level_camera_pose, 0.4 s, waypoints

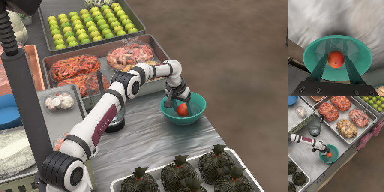R 57 973 1281, 16 95 26, -86 0 52, 51. Camera 1000, -5 57 82, 100 10 0
R514743570516595526414500552051

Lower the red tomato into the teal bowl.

R514744570516595526414500552049
